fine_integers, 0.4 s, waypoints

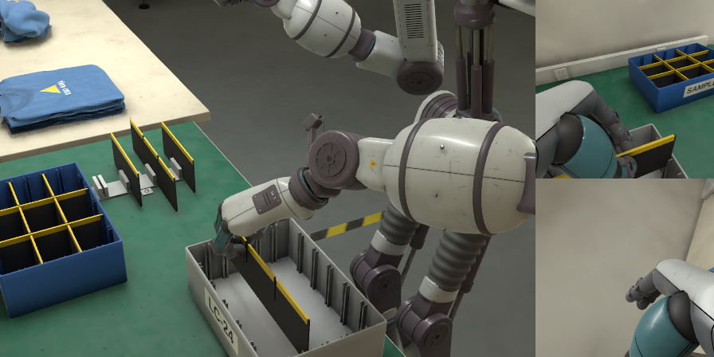R 438 -477 381, 91 42 6, 42 -91 0, 119, tips 21 -14 152, 30 130 154, 6 130 155. L 527 146 141, -4 -45 -89, -100 7 1, 0, tips 23 -49 151, 30 -68 152, 7 -67 149. Camera 888 953 812, -38 -76 -53, -89 45 0
43819,-47732,38112,-19194,-4153,-20338,11900,2132,-1357,15192,2993,12958,15360,576,13026,15452,52721,14559,14132,18833,-20117,4350,0,2307,-4918,15131,3008,-6847,15188,679,-6738,14878

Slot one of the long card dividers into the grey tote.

43866,-47751,38094,-19190,-4145,-20342,11900,2125,-1353,15192,2996,12954,15362,572,13023,15453,52664,14582,8851,18856,-20112,4359,0,2392,-5737,14845,2978,-6313,14985,688,-6359,14674
